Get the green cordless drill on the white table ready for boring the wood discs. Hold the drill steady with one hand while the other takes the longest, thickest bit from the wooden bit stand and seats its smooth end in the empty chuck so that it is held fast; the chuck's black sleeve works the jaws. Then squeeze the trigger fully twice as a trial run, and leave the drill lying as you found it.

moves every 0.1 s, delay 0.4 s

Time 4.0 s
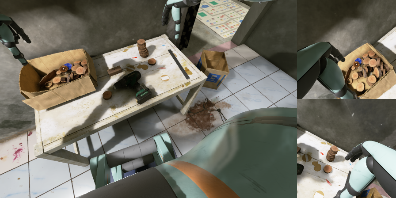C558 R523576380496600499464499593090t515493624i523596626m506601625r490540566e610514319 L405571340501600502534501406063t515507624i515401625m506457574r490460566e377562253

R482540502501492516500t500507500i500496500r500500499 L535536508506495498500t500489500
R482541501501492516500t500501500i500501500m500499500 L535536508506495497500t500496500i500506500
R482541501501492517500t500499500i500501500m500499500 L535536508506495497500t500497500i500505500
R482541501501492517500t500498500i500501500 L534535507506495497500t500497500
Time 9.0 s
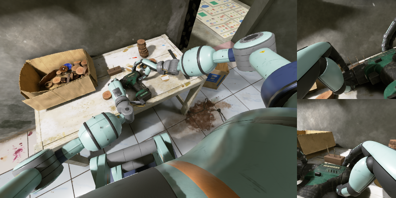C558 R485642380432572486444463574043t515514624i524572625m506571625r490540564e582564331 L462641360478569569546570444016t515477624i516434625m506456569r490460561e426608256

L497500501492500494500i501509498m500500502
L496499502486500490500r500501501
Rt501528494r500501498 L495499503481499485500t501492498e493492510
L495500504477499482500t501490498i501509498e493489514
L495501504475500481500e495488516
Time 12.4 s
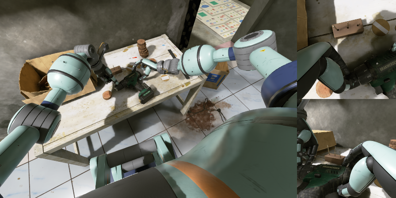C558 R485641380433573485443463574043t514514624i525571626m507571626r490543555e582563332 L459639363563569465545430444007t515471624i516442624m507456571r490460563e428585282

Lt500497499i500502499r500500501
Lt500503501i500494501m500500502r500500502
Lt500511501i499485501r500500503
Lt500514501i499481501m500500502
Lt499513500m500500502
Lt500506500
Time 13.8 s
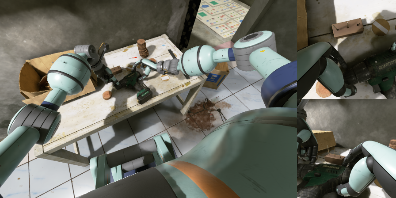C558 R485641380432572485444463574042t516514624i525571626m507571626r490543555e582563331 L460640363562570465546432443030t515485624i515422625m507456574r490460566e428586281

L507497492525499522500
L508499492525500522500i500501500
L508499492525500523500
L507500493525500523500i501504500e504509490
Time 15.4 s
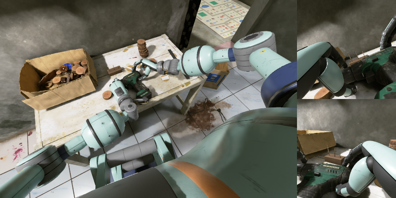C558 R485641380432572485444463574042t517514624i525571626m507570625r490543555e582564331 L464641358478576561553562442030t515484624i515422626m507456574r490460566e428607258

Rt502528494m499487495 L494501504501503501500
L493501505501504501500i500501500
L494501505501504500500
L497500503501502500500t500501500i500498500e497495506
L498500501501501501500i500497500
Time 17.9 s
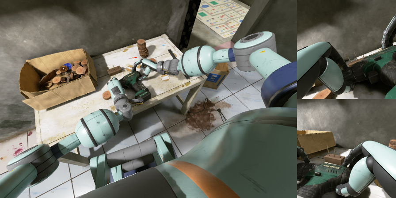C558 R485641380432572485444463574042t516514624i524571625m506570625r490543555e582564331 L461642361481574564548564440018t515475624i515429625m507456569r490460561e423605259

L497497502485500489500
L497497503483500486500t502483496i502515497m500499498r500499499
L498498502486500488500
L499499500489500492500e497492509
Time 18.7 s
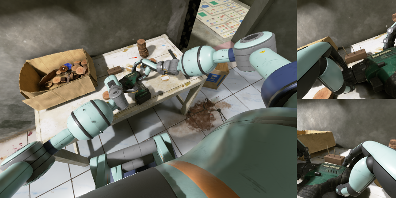C558 R485641380432572485444463574042t516514624i524571625m506570625r490543555e582564331 L461642362498589545558538428019t514477625i515431624m507455563r490458556e420603260

L497500502483500487500
L496501504478500483500
L496501504477500482500e503483522
L497501502479500484500
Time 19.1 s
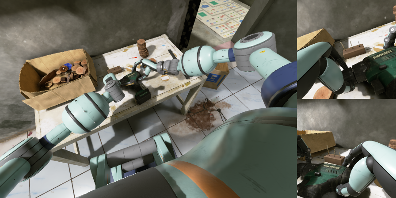C558 R485641380432572485444463574042t516514624i524571625m506570625r490543555e582564331 L461642362507594533561522424019t514477624i515430625m507455563r490457556e419600262

L498501501485500488500
L499501500490500492500
hold
L500500499
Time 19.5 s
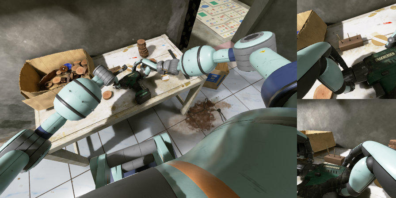C558 R485641380432572485444463574042t515514624i524571625m506570625r490543555e582564331 L460642362526596509563491423019t515477624i515431625m507455563r490457556e418596268

Rt499528494 Lt503481495i502513497
hold
L500500499499500500500
L500500499497500498500
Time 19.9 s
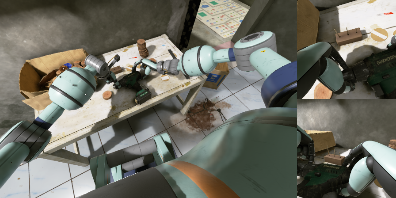C558 R485641380432572485444463574042t515514624i524571625m506570625r490543555e582564331 L460641362541591491559466427019t515477624i515431625m507455563r490457556e419593272

L499500500496500497500
L499500500495500496500
L499500500494500496500
L499500500494500496500
L499500500495500496500
L499500500495500495500
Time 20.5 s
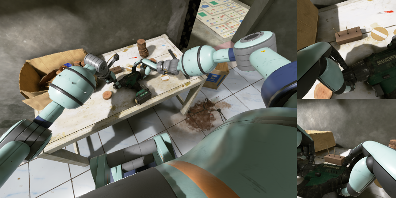C558 R485641380432572485444463574042t515514624i524571625m506570625r490543555e582564331 L460642362543590488558463428019t515477625i516431625m507455563r490457556e420592273

L499500499494500495500
L500500499494500496500
L500500499494500496500
L500500499495500496500
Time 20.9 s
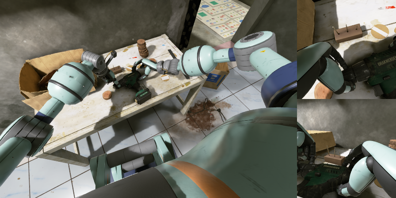C558 R485641380432572485444463574042t515514624i524571625m506570625r490543555e582564331 L460642363549585480555453431019t516477625i516431625m507455563r490457556e421590275

L500500499495500496500
L499500499494500495500
L499500499494500495500
L500500498495500496500
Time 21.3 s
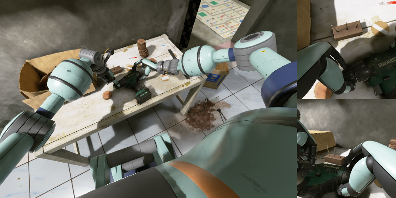C558 R485641380432572485444463574042t515514624i524571625m506570625r490543555e582564331 L460642363554580473552443436019t516477625i516431625m507455563r490457556e423588278

L500499498496500497500
L500499498497500498500
hold
hold
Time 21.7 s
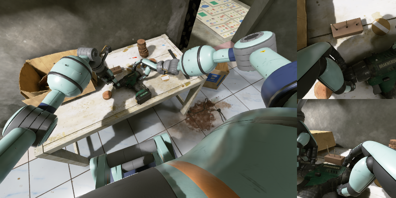C558 R485641380432572485444463574042t515514624i524571625m506570625r490543555e582564331 L460642363560573467547435441019t516477625i516431625m507455563r490457556e426585281

Lt501488497i500509498
Lt500497500i500502500
Lt500501500i500499500
hold
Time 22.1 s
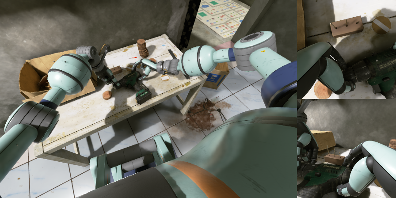C558 R485641380432572485444463574042t515514624i524571625m506570625r490543555e582564331 L460642363562570464545431444019t516477625i515430625m507455563r490457556e427584283

Lt500500499i500499500
Lt500501500i500499500
Lt500503500i500496500
Lt500503500
Lt500503500m500501502r500501502
Lm500501506r500501505
L501498498502500501500r500501505
L501498498505499503500m500500505r500501504
L501498497510499507500t499500500m500500504r500501503
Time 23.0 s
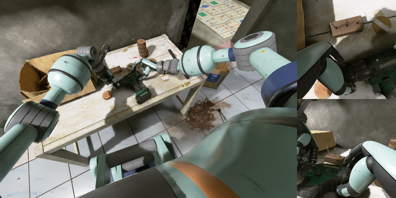C558 R485641380432572485444463574042t515514624i524571625m506570625r490543555e582564331 L460642363562570463545431444025t516481625i516426625m507455563r490457556e427584283

L502497497516500512500m500500504r500501503
L502497496521500517500i499500501r500500503
L503497495524500519500m499500502e488513482
L504497494525500519500
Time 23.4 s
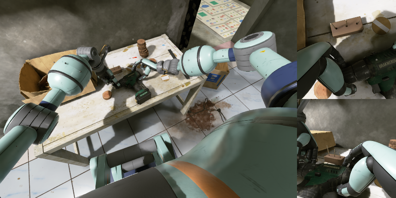C558 R485641380432572485444463574042t515514624i524571625m506570625r490543555e582564331 L460642363560572466547434442027t516483625i516425625m507456569r490459561e426585281

L504498494525500519500m500500501r500500501
Rm500488496 L505499494525500520500
L505499495526500521500
L504500495525500520500e506512490
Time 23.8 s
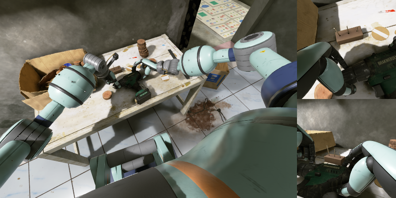C558 R485641380432572485444463574042t515514624i524571625m506570625r490543555e582564331 L460642362544589487558461429027t515483625i515424625m507456573r490460565e419592272

L503501495524500519500e508510492
L503500496521500517500e510508494
L503500497515500512500
L501500498510500508500t500497500i500504500
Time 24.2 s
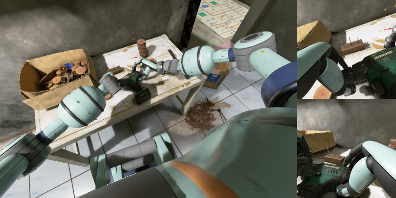C558 R485641380432572485444463574042t515514624i524572625m506570625r490543555e582564331 L461642362511595528562515423027t515483625i515425626m506457574r490459566e418599264

Lt500494500i500507500
L500499499i500507500
Lt500495500i500507500
Lt500497499i501506498
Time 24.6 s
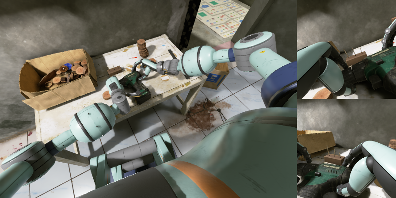C558 R485641380432572485444463574042t515514624i524572625m506570625r490543555e582564331 L461642361491584553555549432027t515483625i515425626m506457574r490459566e421603260

Lt501491498i502511497m500500498r500500498
Lt501485496i502516495m500500497r500500497
Lt501483496i502516496m500500497
Li502516496m500500497r500500497
Lm500500497r500500497
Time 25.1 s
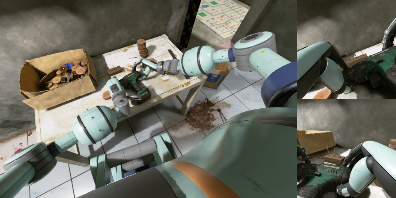C558 R485641380432572485444463574042t515514624i524572625m506570625r490543555e582564331 L461642361486580558553556436020t515479625i515430626m507457574r490459566e422604259

Lm500500497
Lm500500497r500500497
hold
Lm500500497r500499497
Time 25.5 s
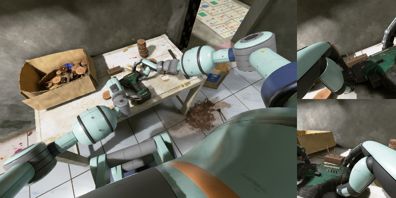C558 R485641380432572485444463574042t515514624i524572625m506570625r490543555e582564331 L461642361487580558553555435019t515477624i515431625m507456570r490459562e422604259

L500499500497500498500
L499498500494501496500
L499498500493501495500m500499498r500499499
L499499500494500495500
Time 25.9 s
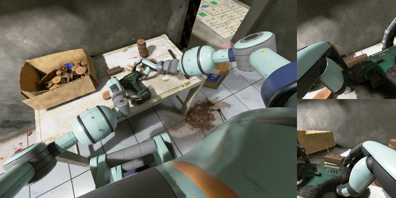C558 R485641380432572485444463574042t515514624i524572625m506570625r490543555e582564331 L461642361487580558553555435019t515477624i515431625m507456566r490459559e422604259

L500499500495500496500
L500499500497500497500
L500499500497500498500
L500499499497500498500
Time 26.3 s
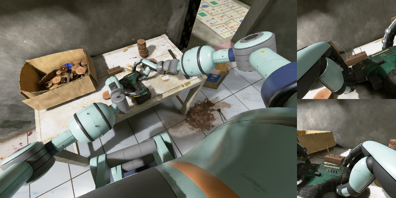C558 R485641380432572485444463574042t515514624i524572625m506570625r490543555e582564331 L461642361492585551555547431019t515478624i515431625m507456564r490458557e420603260

L500499499498500498500
L499499500498500498500
L499499500497500498500
L500499500497500499500
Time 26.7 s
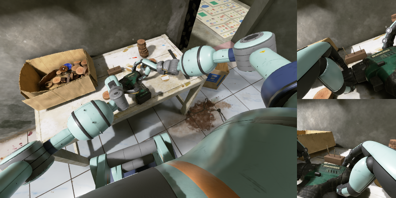C558 R485641380432572485444463574042t515514624i524572625m506570625r490543555e582564331 L461642361495588547557541429019t515478624i515431625m507455563r490458556e420603260

L500499499497500499500
L500499499498500498500
L500499500498500498500
L499499500497500497500
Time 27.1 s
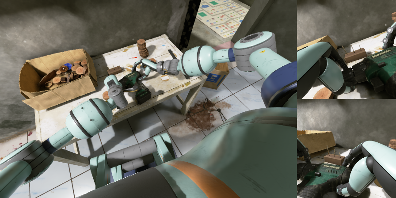C558 R485641380432572485444463574042t515514624i524572625m506570625r490543555e582564331 L461642361498590544558537428019t515478624i515431625m507455563r490458556e420602261

L499499500495500496500e499494508
L499499500493500495500
L499499500493500495500
L499499500493500495500
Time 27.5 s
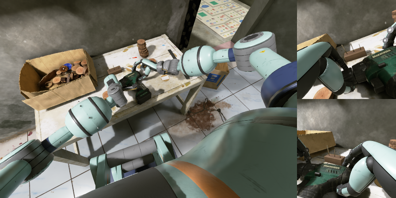C558 R485641380432572485444463574042t515514624i524572625m506571625r490543555e582564331 L461642361500591541559533426019t515478624i515431625m507455563r490458556e419602261

L499500500495500496500
L500500500497500497500
L500500499497500498500
L500500500497500498500
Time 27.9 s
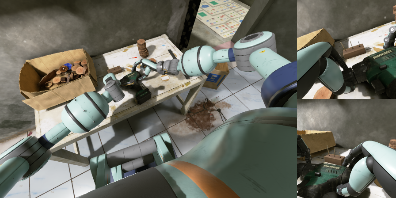C558 R485641380432572485444463574042t515514624i524572625m506570625r490543555e582564331 L461642362506594534561523424019t515478624i515431625m507455563r490458556e418600263

L500500500497500498500
L499500500497500498500
L499500500495500496500
L499500500494500495500
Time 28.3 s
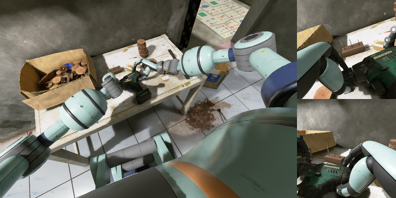C558 R485641380432572485444463574042t515514624i524572625m506571625r490543555e582564331 L461642362511595528562516423019t515478624i515431625m507455563r490458556e418599264

L499500500495500496500
L500499499497500498500t503484496r500499499
L500499499498500498500
L500500500497500498500
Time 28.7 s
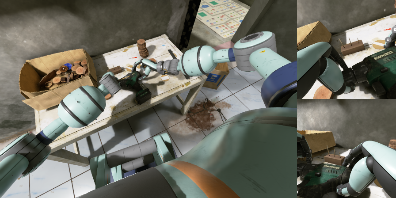C558 R485641380432572485444463574042t515514624i524572625m506571625r490543555e582564331 L461642362516596522563508422019t515478624i515432625m507455563r490458556e418599265

L500500500497500498500
L500499500497500498500
L499500500495500496500
L499500500493500495500
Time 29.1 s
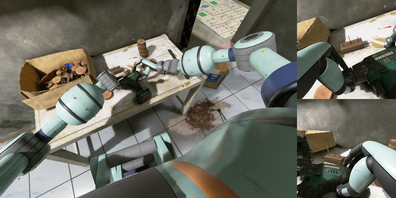C558 R485641380432572485444463574042t515514624i524572625m506571625r490543555e582564331 L461642362519596518563502422020t516478624i515432625m507455563r490457556e418598265

L499500500493500494500
L500500500494500495500
L500499500495500496500e502493509
L500499500497500497500
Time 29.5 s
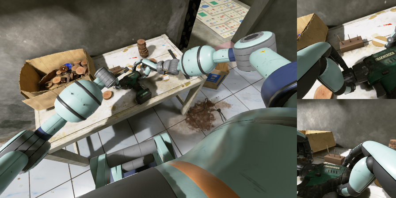C558 R485641380432572485444463574042t515514624i524572625m506571626r490543555e582564331 L460642362523597513563496422020t516479624i515432625m507455563r490457555e418597266

L500500499498500498500
L500499499497500498500
L500499499497500498500t501482496i502514496
L500500500497500498500
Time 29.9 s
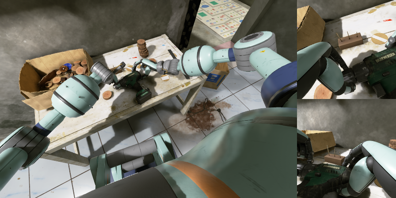C558 R485641380432572485444463574042t515514624i524572625m506571626r490543555e582564331 L460642362530595504562483423020t516479624i515432625m507455563r490457555e418595269

L500500500495500497500
L499499500494500495500
L499499500493500494500
L499500500493500494500
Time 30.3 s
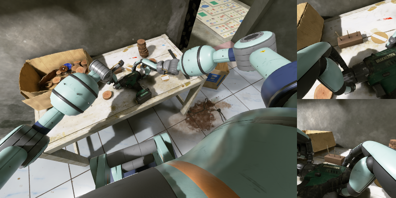C558 R485641380432572485444463574042t515514624i524572625m506571626r490543555e582564331 L460642362533594500561479424020t516479624i515432625m507455563r490457555e418594269

L499500500493500494500
L499499500493500494500
L499499500493500495500
L499499500493500495500
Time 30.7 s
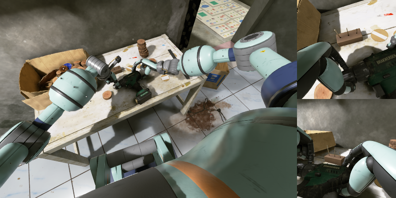C558 R485641380432572485444463574042t515514624i524572625m506571626r490543555e582564331 L460642362540591492559467426020t515478624i515432625m507455563r490457555e419593271

L500500499493500494500
L500500499493500494500
L500499499493500494500
L500499499493500495500
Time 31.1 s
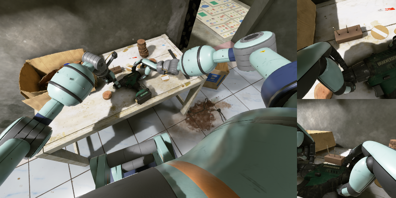C558 R485641380432572485444463574042t515514624i524572626m506571626r490543555e582564331 L460642362547586482556455430020t515478624i515432625m507455563r490457555e420591274

L500499499492500495500
L499499499493500494500
L499499499493500494500
L500499498494500495500
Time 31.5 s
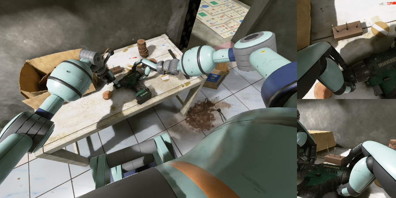C558 R485641380432572485444463574042t515514624i524572626m506571626r490543555e582564331 L460642362555579474552443436019t515478624i515431625m507455563r490457555e422588277

hold
L501498498499500499500
hold
hold
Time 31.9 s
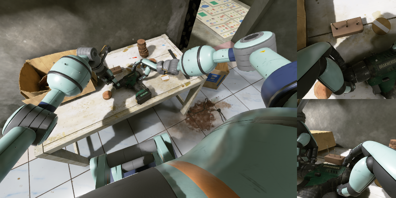C558 R485641380432572485444463574042t515514624i524572626m506571626r490543555e582564331 L460642363561571465546432443019t515477624i515431625m507455563r490457555e426585281

Lt501490498i501511498
Lt500498500i500503500
Lt500501500i501500500
Li501500500
Lt500501500i500500499
Lt500501500i500499500
Lt500504500i500497500
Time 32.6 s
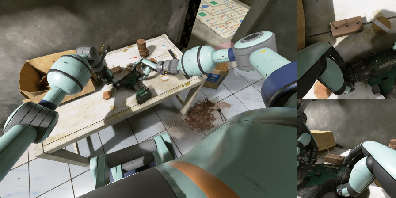C558 R485641380432572485444463574042t515514624i524571625m506571626r490543555e582564331 L460642363562570464545431444019t515477624i515430625m507455563r490457555e427584282

Li500497500
hold
Rt501527494i497486497m501487496 Lm500501504r500502504
L500498498501500501500m500502507r500503506
L500498498505500504500i500499500m500502507r500502507
L501498497510501508500m500500506r500501506
L502497496517500514500m500499504
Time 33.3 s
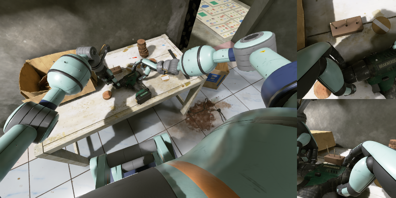C558 R485641380432572485444463574042t515514624i524572626m506571626r490543555e582564331 L460642363562570464545431444027t515482624i515425625m507455563r490457555e427584282

L503497496522500518500m500499503r500500503e486514482
L504497495525500519500e487513482
L504497495526500519500
L504498494525501519500
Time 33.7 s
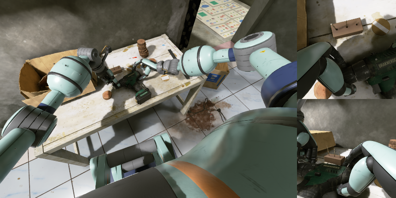C558 R485641380432572485444463574042t515514624i523572626m507571626r490543555e582564331 L460642362557576469549438438027t515483624i515424625m507458571r490460563e424587279

L504499495522501517500
L503499496516500513500
L502499497510500508500t500497500i500502500
L501499498505500503500t500495500i500504500
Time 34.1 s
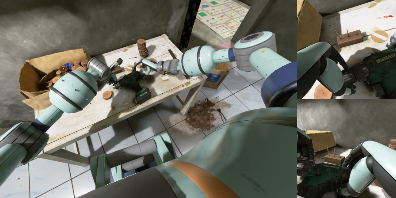C558 R485641380432572485444463574042t515514624i523572626m507571626r490543555e582564331 L460642362536593497561474425027t515483624i515424625m507457574r490460566e417594270

L500499499t500495500i500504500
Lt500495500i500504500
Lt500496500i500504500
Lt500499500i500501500
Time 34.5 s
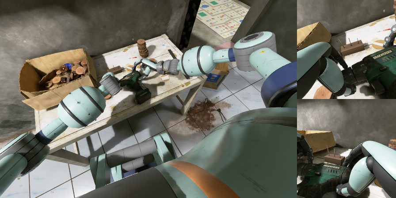C558 R485641380432572485444463574042t516514624i523572626m507571626r490543555e582564331 L461641362513596525562512422027t515482624i515425625m507457574r490460566e417598264

Lt501490498i501510498m500500499r500500498
Lt501480495i502519495m500500497r500500497
Lt502476493i503523493r500500497
Lm500500497r500500497
Lt502475493i503524493m500500497r500500497
Lt502476493m500500497r500500497
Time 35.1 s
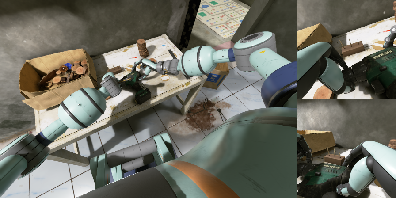C558 R485641380432572486444463574042t516514624i523572626m507571626r490543555e582564331 L461641362512596527562514422020t515477625i515429625m507457574r490460566e417599264

Lm500500497r500500497
hold
L500500499498499499500m500500497r500499497
L499500500496499498500
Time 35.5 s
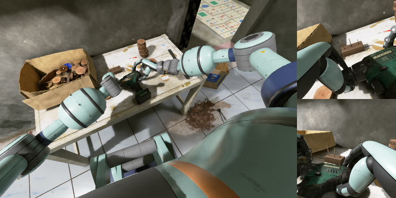C558 R485641380432572486444463574042t516514624i523572626m507571626r490543555e582564331 L461641362512596527562513422017t515476624i515430625m507456569r490459561e417599264

Rt499527494i499486497m499486495 L499499500495500497500m500500497
L499499500495500497500t503475492m500499498r500499499
L499500500495499496500
L499500500496500497500
